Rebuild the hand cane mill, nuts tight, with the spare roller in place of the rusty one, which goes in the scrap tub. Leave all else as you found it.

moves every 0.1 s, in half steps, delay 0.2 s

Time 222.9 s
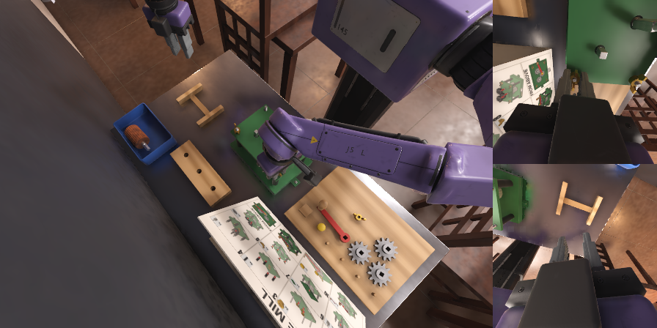C569 R448622375500600499406501535028e472579455 L510652299500600500592500539017e586578269

L500504500500552500500
hold
hold
hold
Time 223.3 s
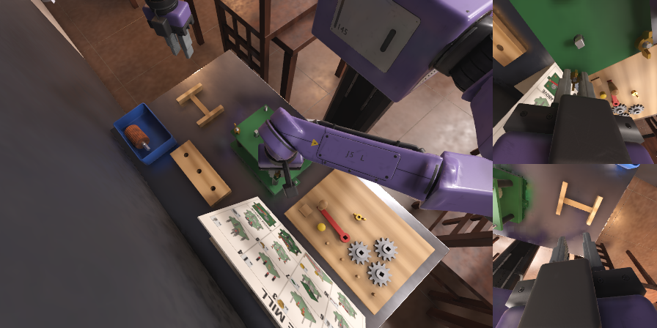C569 R448623375500600499406501535028e472579455 L510652299500600500600500497017e586582268

hold
L500500500
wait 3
L500500500500500500519
hold
hold
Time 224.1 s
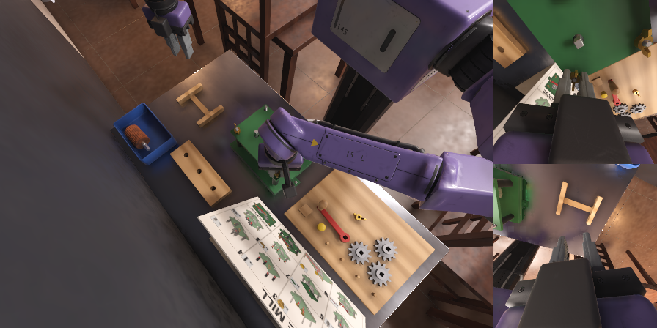C569 R448623375500600499406501535028e472579455 L510652299500600500600500497031e586582268

L500500500
L500498500
L500492500
L497486500501500499500
L492486500501502499500
L487490493501500499500
